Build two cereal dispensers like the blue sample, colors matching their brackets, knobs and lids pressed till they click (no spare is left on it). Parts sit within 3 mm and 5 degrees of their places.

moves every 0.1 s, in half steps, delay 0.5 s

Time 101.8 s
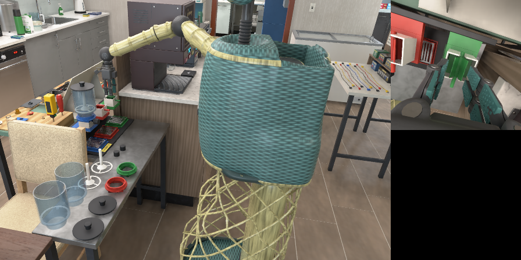C528 R374682712500600500520500598043e485580703

R546544388e496496497
R544552389e486502494
R543558392e477506490
R542562395e470506486
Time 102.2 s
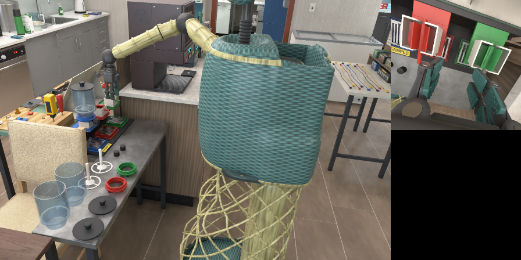C528 R381682696500600500520500598058e491576705

R540566396e458510479
R539568397e451512476
R538568399e447516471
R534572410e447522471
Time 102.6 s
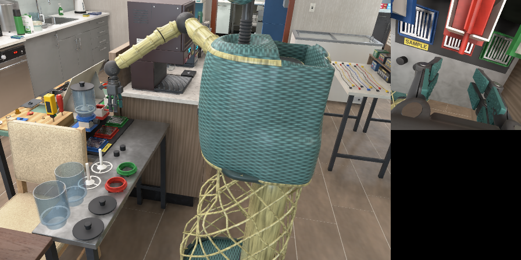C528 R391692672501600500520500598062e490576705

R529576426e446528470
R519572454e456532476
R508560480e468532483
R502534495e488518495
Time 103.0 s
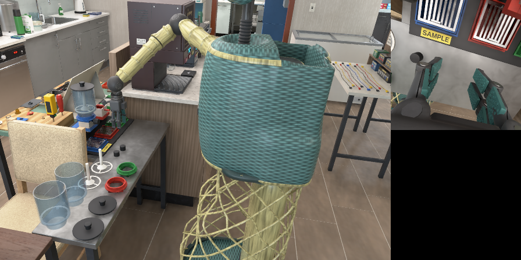C528 R400708647501600500520500598062e481577701

hold
hold
hold
R500514500500498500482
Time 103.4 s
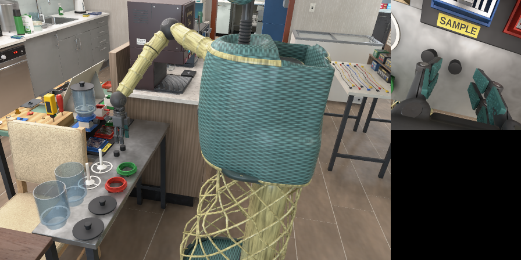C528 R406724634501600500520500598062e470583694

R500530500
R502536499
R499530498
R502518499
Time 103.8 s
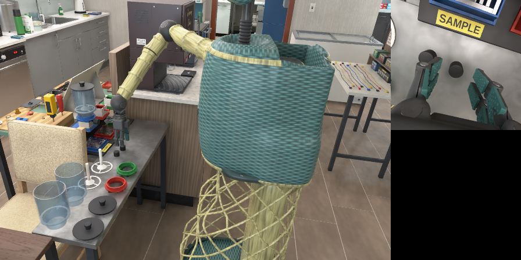C528 R406726634501600499520500598062e468585693

hold
R500498500
R500498500501500502491
hold
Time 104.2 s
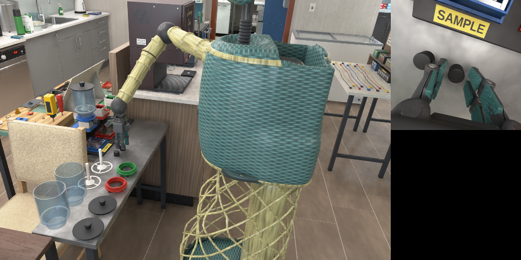C528 R406732633501600499519501598044e466588692

hold
R499498498
R499498498500500500465
hold
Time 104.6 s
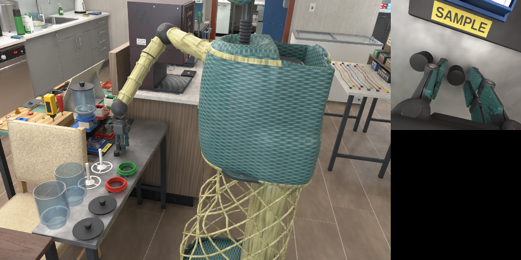C528 R406734634501600499519500598043e465589691

hold
hold
hold
hold
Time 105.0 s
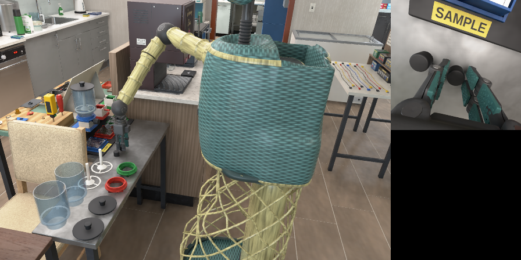C528 R406734634500600500519500598032e465589691

Re495496496
R502500499e480472479
Re464456460
Re461452455
R501500497501500497500e458456450
Re459454447
Re460458444
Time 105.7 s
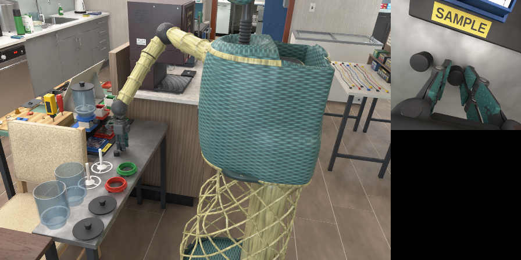C528 R406734634500600500519500598028e464588691

Re461460442
Re462462441
Re461468437
Re465470442
